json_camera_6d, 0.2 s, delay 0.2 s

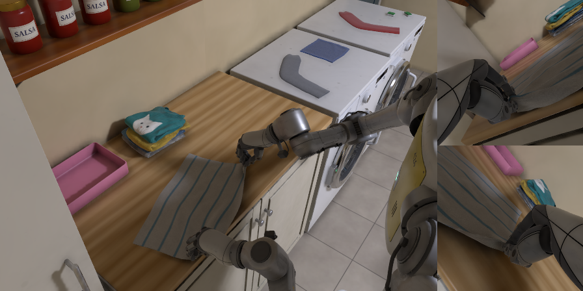R 99 57 1227, -3 66 75, -95 -25 18, 0, tips 19 53 130, 17 64 136, 5 56 132, -11 56 131. L -49 286 1003, -40 53 75, 79 62 -1, 0, tips 18 -49 131, 24 -62 135, 6 -58 134, -11 -58 131. Base. Camera 915, 0 -75 -67
{"right": {"position": [0.099, 0.057, 1.227], "rotation": [-0.306, 0.705, -0.639, -0.952, -0.248, 0.182], "gripper": 0.000, "thumb": [0.019, 0.053, 0.130], "index": [0.017, 0.064, 0.136], "middle": [0.005, 0.056, 0.132], "ring": [-0.011, 0.056, 0.131]}, "left": {"position": [-0.049, 0.286, 1.003], "rotation": [0.465, -0.585, 0.664, 0.788, 0.616, -0.010], "gripper": 0.000, "thumb": [0.018, -0.049, 0.131], "index": [0.024, -0.062, 0.135], "middle": [0.006, -0.058, 0.134], "ring": [-0.011, -0.058, 0.131]}, "base": [0.000, 0.000, 0.000]}

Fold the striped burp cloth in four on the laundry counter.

{"right": {"position": [0.090, 0.043, 1.219], "rotation": [-0.310, 0.697, -0.646, -0.951, -0.236, 0.202], "gripper": 0.000, "thumb": [0.021, 0.077, 0.116], "index": [0.022, 0.040, 0.125], "middle": [0.006, 0.051, 0.130], "ring": [-0.011, 0.056, 0.131]}, "left": {"position": [-0.057, 0.272, 0.993], "rotation": [0.452, -0.586, 0.673, 0.816, 0.577, -0.046], "gripper": 0.000, "thumb": [0.021, -0.077, 0.116], "index": [0.022, -0.040, 0.125], "middle": [0.006, -0.051, 0.130], "ring": [-0.011, -0.056, 0.131]}, "base": [0.000, 0.000, 0.000]}
